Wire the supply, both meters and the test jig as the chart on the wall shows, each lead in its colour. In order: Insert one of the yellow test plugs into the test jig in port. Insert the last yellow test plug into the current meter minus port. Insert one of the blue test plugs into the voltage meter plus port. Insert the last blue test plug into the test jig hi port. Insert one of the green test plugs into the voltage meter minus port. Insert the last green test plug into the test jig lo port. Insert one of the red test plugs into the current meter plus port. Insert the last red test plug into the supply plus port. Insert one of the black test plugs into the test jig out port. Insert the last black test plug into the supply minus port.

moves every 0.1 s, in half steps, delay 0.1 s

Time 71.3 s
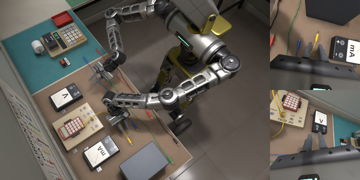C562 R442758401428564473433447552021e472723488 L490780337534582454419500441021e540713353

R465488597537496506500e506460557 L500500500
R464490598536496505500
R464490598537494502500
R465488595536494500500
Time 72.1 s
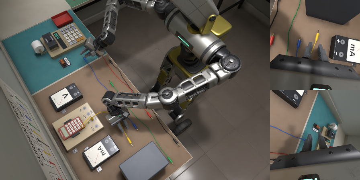C562 R427753444427568502432427511021e478707513 L490780337534582454419500441021e540713353

R494498514506500499500
hold
hold
L501502497
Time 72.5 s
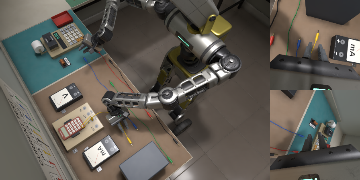C562 R425753449428569506431428506021e479706515 L490780337534582454419500441021e540713353

L510516479500502500500
L521534461499506498500
L524546450500508500500
L524552453500510500500
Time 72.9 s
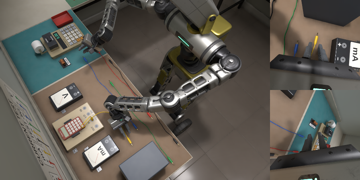C562 R425753449428569506431427506021e479706515 L493785331533582452417500444021e542715350

L517546467
L510534484
L504518494
hold
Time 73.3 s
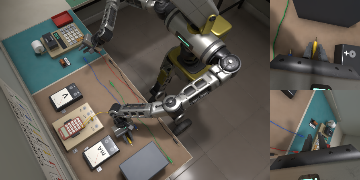C562 R425753449428569506431427506021e479706515 L496793325531582451416500446020e545720347

hold
L500504500500500500479
hold
L502504499
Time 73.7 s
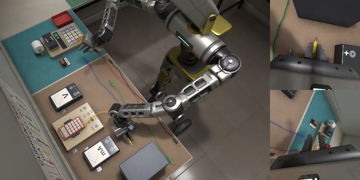C562 R425753449428569506431427506021e479706515 L496793325531581451416500447011e545720347

hold
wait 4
R500502500510498497500 L500478500e500480487
R501506502520496495500 L500448500496498502500
R502510504528494493500 L497422499491492509500
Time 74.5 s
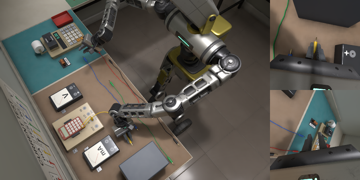C562 R425753449428569508431428503021e479706515 L496792325531581451415500447010e545719346

R503512505531492491500 L496410502487488515500
R503514505532492489500 L495412503484488521500
R503514505533492486500e483498470 L495422503484486526500
R504516504532492484500 L495440503486484529500
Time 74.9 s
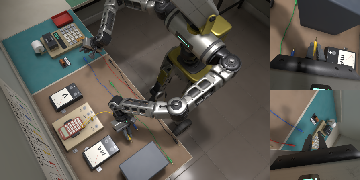C562 R425755450432571520427434484021e476708509 L495773325525580445420485442010e548708337

R504518504530492483500 L495458503488484530500
R503520505529490481500 L496472504490486529500
R503520505528490480500 L493478504491486531500e511488486
R504522503528490480500 L494486505494484532500e514488484
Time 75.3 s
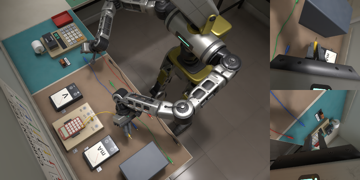C562 R426759451440573533421450464021e473708503 L494763326514579440433462436010e552703332

R504528503527490478500 L494490505496484533500
R504532504525490474500 L494492505499486534500
R504534503523490475500 L494494505501486533500
R505544502521488474500 L495498507501486533500
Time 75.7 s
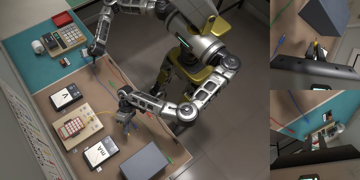C562 R426765452450575544417474450021e470710497 L493760327500578438453445431010e555702329

R505550502517490476500 L494496505501486533500
R504552503513492480500 L494494505502486532500
R504548503508494485500e498510479 L494496505503488534500
R501530502505496491500 L494496505503488534500
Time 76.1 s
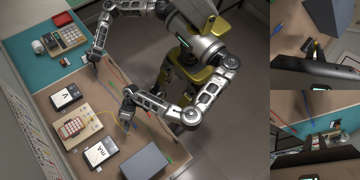C562 R427776452460576551419496442021e470714491 L492759329487577438476437426010e559703325

L494496505505488533500
L494496505507488532500
L494494505508488534500
L494494505508490534500
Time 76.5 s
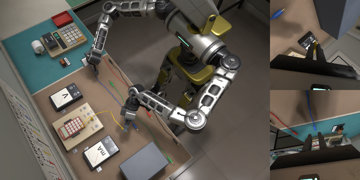C562 R428779452462577552420501440021e470714489 L490758330473575439500437423010e563706323

L495494507508490534500
L494496505510490533500
L492496506511492532500
L490498503514494533500
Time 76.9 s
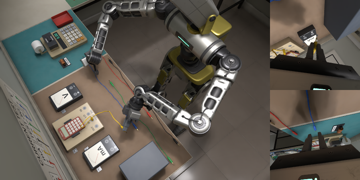C562 R428779452462577552420500440021e470714489 L489757331459570441522445420010e568709320

L487500502516494532500
L482504500518494531500
L479508497519494529500e520516495
L470514493520496528500e517518498
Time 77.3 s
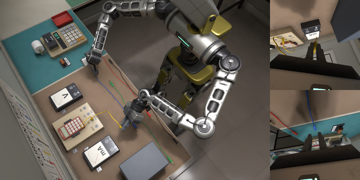C562 R428779452462577552420500440021e470714489 L486757332445565447538463415010e574714318

L459522485520496528500e513524503
L446536476521496525500e500528509
L434548470521498521500
R500500500 L438552470519498515500
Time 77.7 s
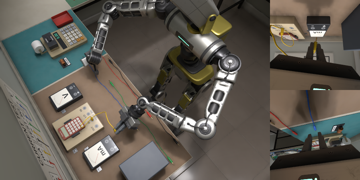C562 R428779452462577552420500440021e470714489 L477762328434560454547485413010e576719319

L451550477514500511500
L471540487508500507500
L486530494
L495516498
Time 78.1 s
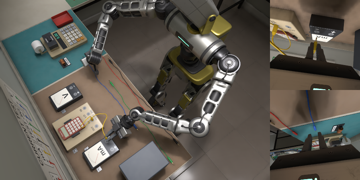C562 R428779452462577552420500440021e470714489 L466773323429559460549499413010e572725323

L500506500500500500500
hold
hold
hold
